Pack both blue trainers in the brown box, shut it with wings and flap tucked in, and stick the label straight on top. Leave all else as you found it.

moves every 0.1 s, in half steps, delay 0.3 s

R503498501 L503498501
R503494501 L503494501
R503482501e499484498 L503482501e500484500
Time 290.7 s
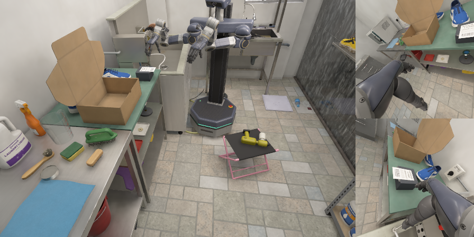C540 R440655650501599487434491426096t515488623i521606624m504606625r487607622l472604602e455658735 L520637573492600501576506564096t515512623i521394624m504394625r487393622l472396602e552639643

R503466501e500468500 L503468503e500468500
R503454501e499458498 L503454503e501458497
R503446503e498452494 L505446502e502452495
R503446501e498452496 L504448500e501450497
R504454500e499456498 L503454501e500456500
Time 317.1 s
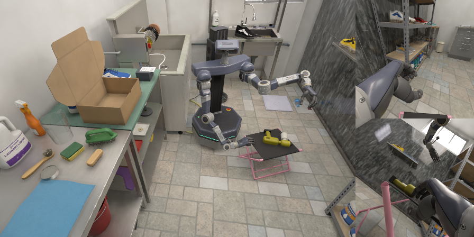C540 R644831556586550510548413512033t515523624i521570625m504571625r487572621l473573609e550786592 L718719543454573449443520580041t515481624i521425625m504425625r488425622l473423609e655708587

R444448426527510502500t500481500i500518500m500518500r500516500l500516496
R445446421529514501500i500511500m500512500r500512500l500509497e471490482
R445446421530516500500e470490485
R444446424530518500500e471492488
R444446426530518500500e473496494
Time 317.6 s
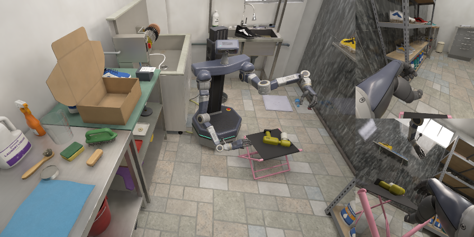C540 R628821540586549512550413493078t515500625i521594625m504592626r487593622l473595607e540787592 L718719543454573449443520580041t515481624i521425625m504425625r488425622l473423609e655708587

R443444429530520500500e474496496
R442444431530522500500e471496499
R441444438530522500500
R441446443528522499500
R440446447528524499500
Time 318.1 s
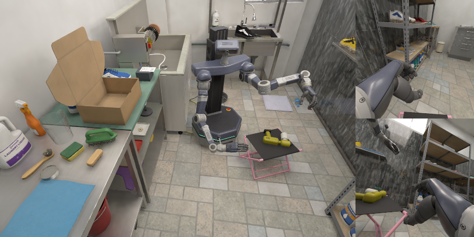C540 R612806519588546511546421460084t515497624i521596625m504596626r487597622l472597606e532785590 L718719543454573449443520580041t515481624i521425625m504425625r488425622l473423609e655708587

R440444452528524499500
R440444456526526500500
R439444459524526501500e467494510
R439444465524528501500e463494509
R439444469523528499500
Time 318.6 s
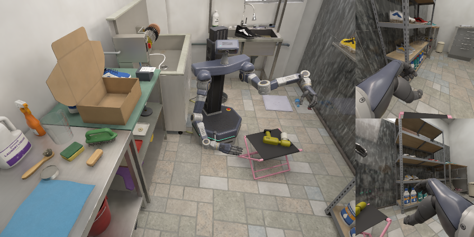C540 R596791503590544503534436431084t515497624i521596625m504596626r487597622l472597606e525784592 L718719543454573449443520580041t515481624i521425625m504425625r488425622l473423609e655708587

R438444477523528499500
R438444481522530499500
R437444485522530499500
R437444490520530500500
R438444496520532500500e456480510
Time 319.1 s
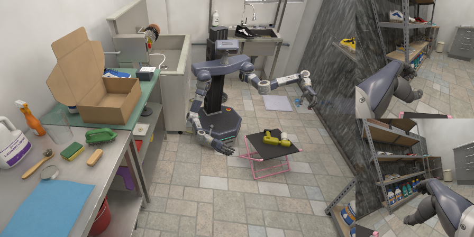C540 R579776494589545489513453412084t515497624i521596625m504596626r487597622l472597606e515783595 L718719543454573449443520580041t515481624i521425625m504425625r488425622l473423609e655708587

R438446503520532502500
R438446507519532503500
R439446511516532502500
R437446516514532503500
R435448521514534503500
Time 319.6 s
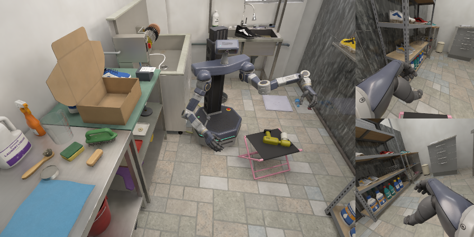C540 R561762491582550472486471406084t515497624i521596625m504596626r487597622l472597606e504779598 L718719543454573449443520580041t515481624i521425625m504425625r488425622l473423609e655708587

R437448527514534503500
R438448533515534504500
R438450537513534505500e470472491
R439450541511534506500
R440452547511534506500
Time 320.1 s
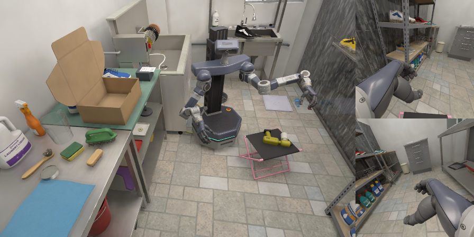C540 R543748496569557455456482412084t515497624i521596625m504596626r487597622l472597606e499776599 L718719543454573449443520580041t515481624i521425625m504425625r488425622l473423609e655708587

R441452551511534506500
R442454553511532506500e464454487
R444456557512532508500e462448488
R453462553509528507500e469454489
R465472541507520506500e477464492
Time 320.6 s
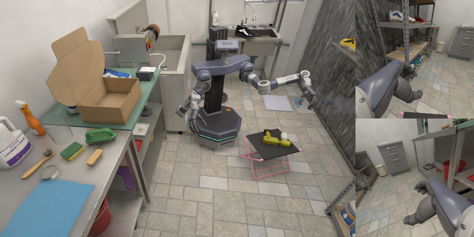C540 R525735508548565441430488429084t515497624i521596625m504596626r487597622l472597606e492768597 L718719543454573449443520580041t515481624i521425625m504425625r488425622l473423609e655708587

R478484525506512504500
R492494512
hold
hold
hold
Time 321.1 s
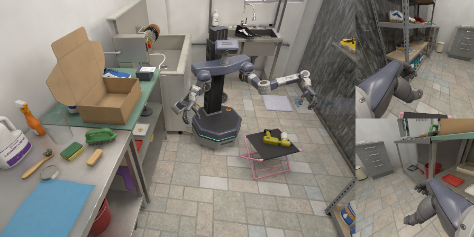C540 R514727518532571437418488444084t515497624i521596625m504596626r487597622l472597606e484758595 L718719543454573449443520580041t515481624i521425625m504425625r488425622l473423609e655708587

R500496500 L501498502
R501492502e502494499 L501494502e500494500
R501486502e502488499 L501486502e500486500
R501480502e502482499 L499480503e500480500
R501474502e500474500 L499474503e500476500
R501466502e500468500 L501468502e500470500
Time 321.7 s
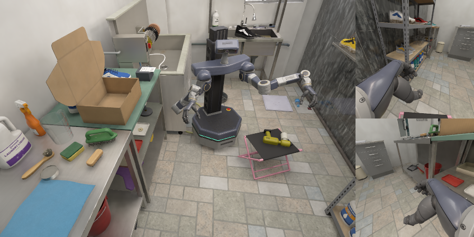C540 R515726518532571438418488444084t515497624i521596625m504596626r487597622l472597606e484757595 L718718543454573449443520580041t515481624i521425625m504425625r488425622l473423609e655707587

R501460502e502462499 L501462502e500464500
R501456502e501458497 L501456502e500460500
R501452502e498454496 L501452502e500458500
R501448502e498452494 L501448502e501456502
R501452502e500454496 L501452502e500456500
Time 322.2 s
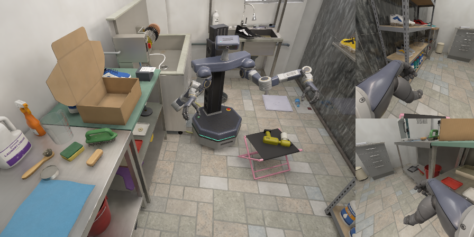C540 R515718518532571438418488444084t515497624i521596625m504596626r487597622l472597606e484749595 L718710543454573449443520580041t515481624i521425625m504425625r488425622l473423609e655699587

R501454502e501456497 L501456502e500458500
R500458500e500458500 L501458502e500460500
R499458503e500460500 L499458503e500460500
R499458503e500460500 L499458503e500460500
R501456502e501458497 L501458502e500460500
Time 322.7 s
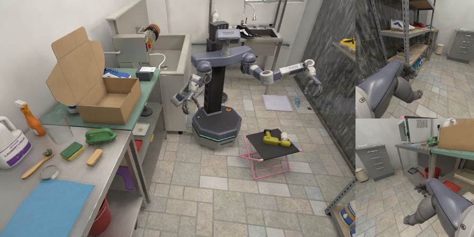C540 R515705518532571438418488444084t515497624i521596625m504596626r487597622l472597606e484736594 L718697543454573449443520580041t515481624i521425625m504425625r488425622l473423609e655687587

R501460502e502460499 L501460502e500462500
R501458502e500460500 L501460502e500462500
R501458502e500460500 L501460502e500460500
R501460502e502462499 L501460502e500460500
R501458502e501460497 L499458503e500460500
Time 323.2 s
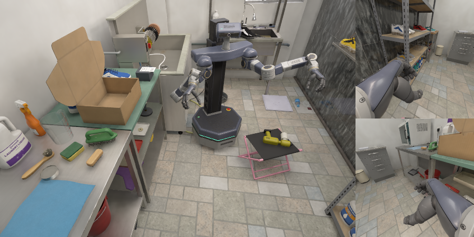C540 R515694518532571438418488444084t515497624i521596625m504596626r487597622l472597606e484725594 L718686543454573449443520580041t515481624i521425625m504425625r488425622l473423609e655676587

R501456502e499458498 L499458503e500462500
R499458503e500460500 L501458502e500462500
R499460503e501462502 L501460502e500462500
R501460502e503462501 L501460502e500460500
R501456502e502458499 L501458502e500458500
